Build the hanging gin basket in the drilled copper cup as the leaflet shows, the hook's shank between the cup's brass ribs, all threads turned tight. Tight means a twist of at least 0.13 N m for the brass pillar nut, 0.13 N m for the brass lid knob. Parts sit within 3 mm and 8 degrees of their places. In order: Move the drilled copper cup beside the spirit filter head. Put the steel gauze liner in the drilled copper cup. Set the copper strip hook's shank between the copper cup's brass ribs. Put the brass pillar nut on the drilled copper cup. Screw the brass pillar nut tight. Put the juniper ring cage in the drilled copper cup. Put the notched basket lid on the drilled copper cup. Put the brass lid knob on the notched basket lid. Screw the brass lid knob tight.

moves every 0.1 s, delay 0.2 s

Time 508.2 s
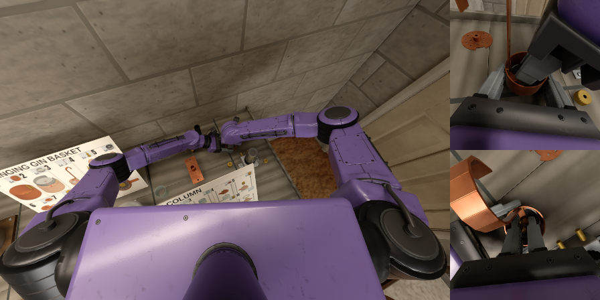C566 R510680340503597526599500489015e581588309 L511683340587547513514500401066e412613283 E498566

R500500499500530500500
R500500500500525500500
R500500500500517500500
hold
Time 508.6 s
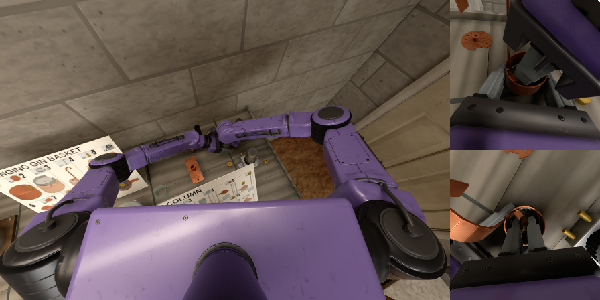C566 R510680340511597524591500458015e577589309 L511683340587547512514500401066e412613283 E498566

hold
hold
hold
R500500500500501500510
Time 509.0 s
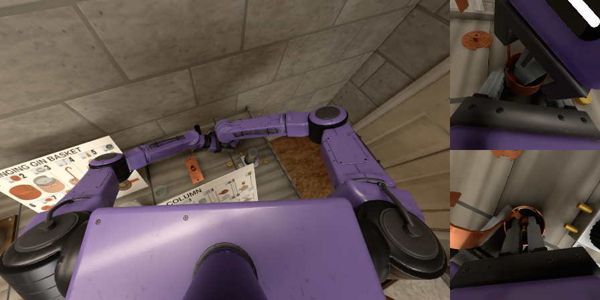C566 R510680340513597522586500449015e575589310 L511683340587547513514500401066e412613283 E498566

R500500500500501500506
hold
hold
R500499500
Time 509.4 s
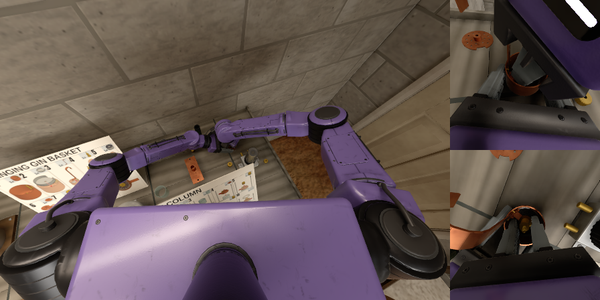C566 R510681340514597522585500448021e575589310 L511683340587547513515500401066e411613283 E498566

R500496500
R500492500
R501485500e505494501
R501477499e507490502
R501470497e510487502
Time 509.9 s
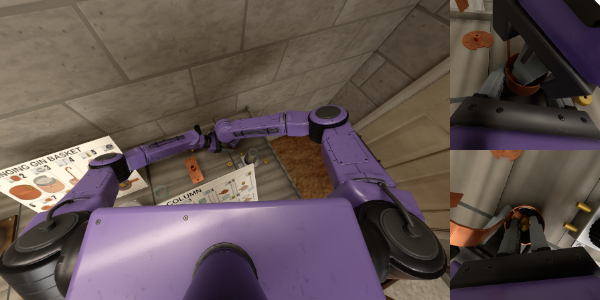C566 R510679340514597522585500448021e575589310 L511683340587547513515500401066e411613283 E498566

R500466494
R501469490
R502475488
R501484490
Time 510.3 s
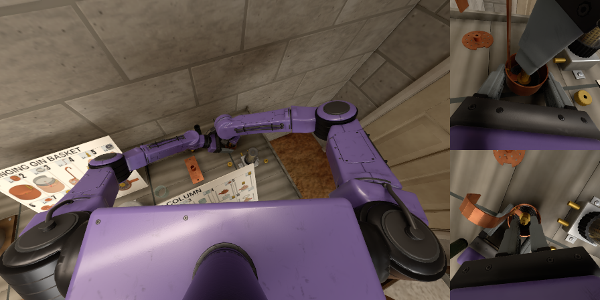C566 R510670339513597522585500448021e578585310 L511683340587547513515500401066e411613283 E498566

hold
hold
hold
hold
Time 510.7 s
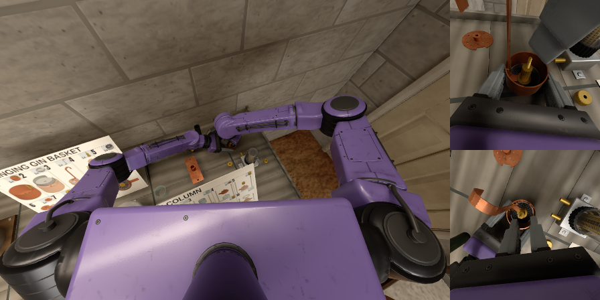C566 R511665337513597522585500448021e580581311 L511683340587547513515500401066e411613283 E498566

L500499500500500500522
hold
hold
hold
L498499499
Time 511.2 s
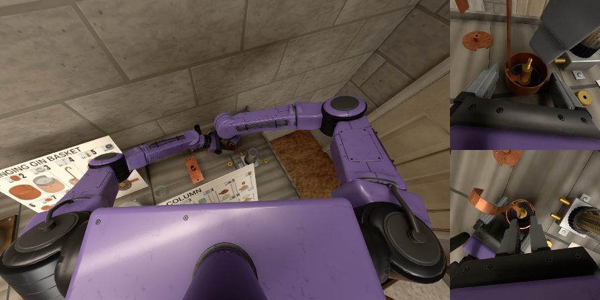C566 R511665336514597522585500448021e580580311 L511683340587547513515500401088e411613283 E498566

L494497499
L487492498
L478484497
L471476495
L466468495e463479489
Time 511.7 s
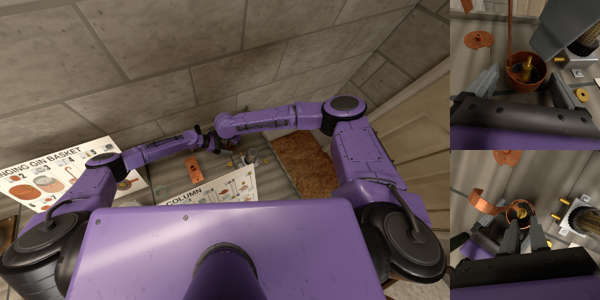C566 R511665336514597522585500448021e580581311 L508681340587547513515500401088e410612283 E498566

L468465495e465478489
L474466496500500499500e470479490
L482474497e479483493
L490484497e488490496
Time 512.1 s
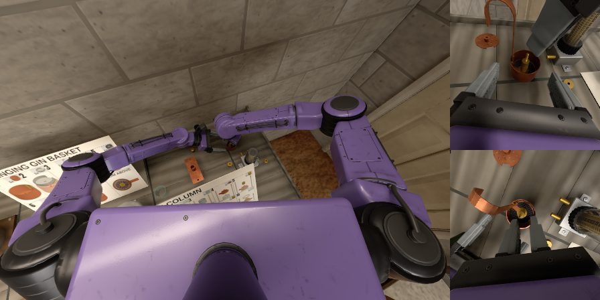C566 R511665336514597522585500448021e580581311 L499672338587547514515500401088e400606280 E498566

hold
hold
L500499500
hold
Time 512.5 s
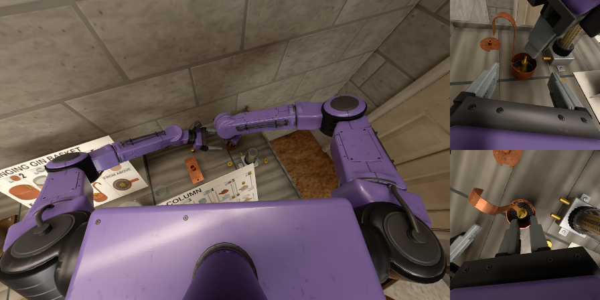C566 R511665336514597522585500448021e580581311 L495667338587547514515500401088e394602278 E498566

hold
R502492500 L498492500501500501478
R504483499499500501500 L495483500501501503500
R511467498497500502500e520484497 L484467501504502509500
R518454497495500503500e530478494 L472456501506504515500
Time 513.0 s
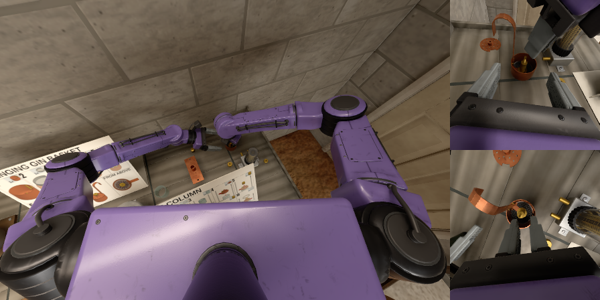C566 R511664336514597522585500448021e580580311 L495666338587547513515500401068e394602278 E498566

R527444496492500504500e541473489 L459452501510506521500
R534441495491500505500e547470484 L449455501511508526500e474432496
R544446493490500506500e553473476 L440467501512511531500e478440491
R552455492489500506500e558480470 L434479502512512534500e483453488
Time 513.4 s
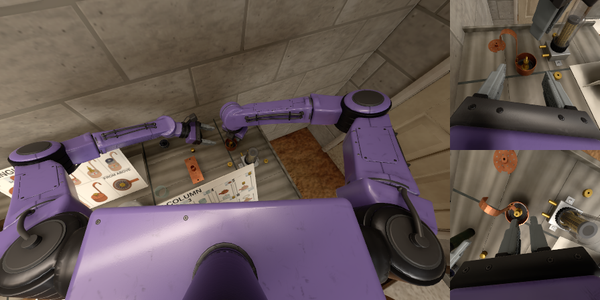C566 R516651336510598517585500448021e588575310 L487654338580559514510509401066e388588280 E498566

R561470492490500506500e560489463 L430491502511514536500
R567482492491500505500e559495457 L429499503510515537500
R572492492492500504500e554500453 L427502503509517537500
R574497492494500503500e550502449 L427504503507518537500
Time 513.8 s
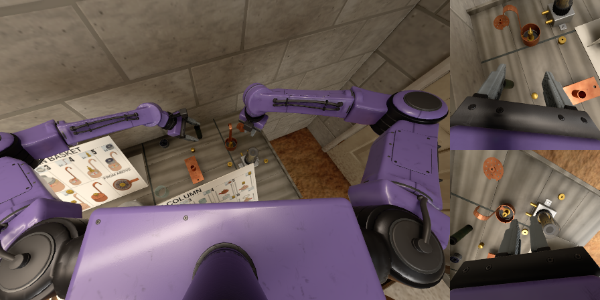C566 R532638334504600507585500448021e604568302 L468647338558580514492522403066e382572276 E498566

R574504493e545504447 L426508503506518537500
R573511493497500501500 L427514503504518537500
R568524493 L430526503503517535500
R562536494 L435538503501517533500
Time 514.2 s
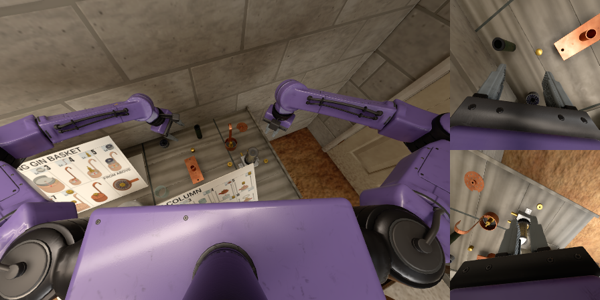C566 R554637332500600501586500448021e621568287 L446649339527596513466522408066e379566273 E498566

R552547495 L442551503499515529500
R543551497e508506483 L450556504499512525500e513515519
R530546497e504511489 L464551503499509517500
R518536498e502511494 L476540503499505511500
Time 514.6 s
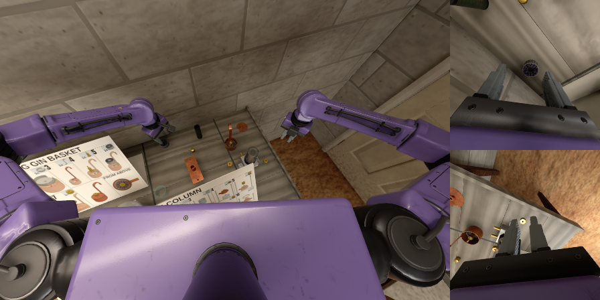C565 R572648330500600500586500448021e629570274 L427660339496599512446508416066e381565275 E498566

R509522498e500509498 L488525501
Re500504499 L494513500
R501504500
hold
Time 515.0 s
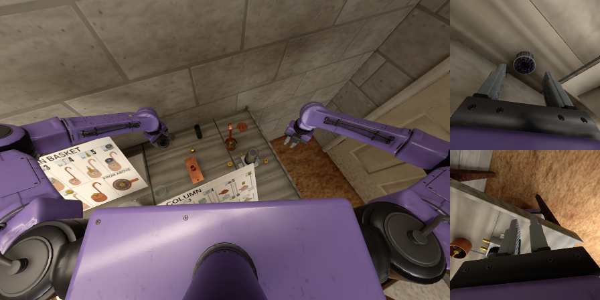C566 R578658330500600499586499448021e630573271 L419672340485598511441500419066e384570280 E498566

hold
hold
L500505501
L499510502501501500500
L498517503
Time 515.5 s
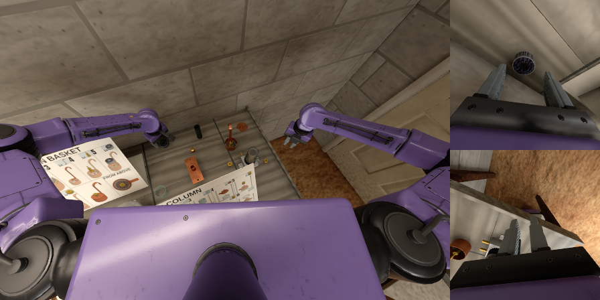C566 R578659330500600500586500448021e630573272 L419673340485598511441500419066e384570280 E498566

L497521504
L497522504
L498519503
L498514502500500500500
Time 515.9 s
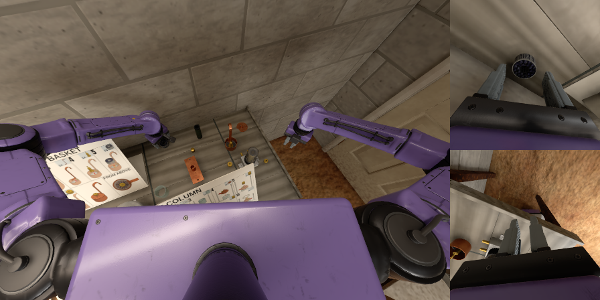C566 R578659330500600500586500448021e630573272 L418678341485598512440500420066e386572282 E498566

L499510501
hold
L499503500
hold
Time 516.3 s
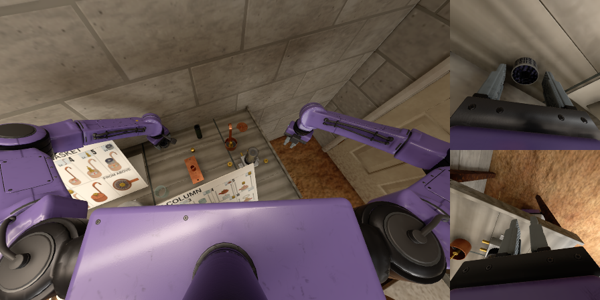C566 R578659330500600500586500448021e630573272 L418682342485598512440500420066e387574283 E498566

hold
hold
L500500500500500500495
hold
L500500500500500500495
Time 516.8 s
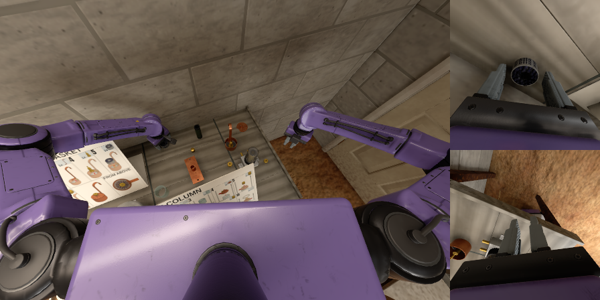C566 R578659330500600500586500448021e630573272 L417683342485598512440500420066e388575284 E498566

hold
L500500500500500500495
hold
L500500500500500500495
